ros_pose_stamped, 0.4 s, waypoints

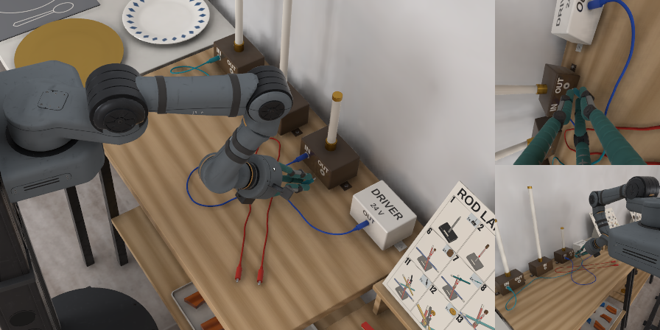R 611 -60 53, 78 15 -61, -13 -91 -39, 15. Base. Camera 46 -1121 1523, 24 60 -76, 93 -36 1
pose: {position: {x: 0.6107, y: -0.0601, z: 0.0531}, orientation: {x: -0.885, y: 0.145, z: -0.413, w: 0.155}}
gripper: {position: 0.0151}
base: {forward: 0.0000, left: 0.0000, turn_left: 0.000}

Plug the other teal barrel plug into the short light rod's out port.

pose: {position: {x: 0.6216, y: -0.0538, z: 0.0531}, orientation: {x: -0.889, y: 0.151, z: -0.406, w: 0.151}}
gripper: {position: 0.0000}
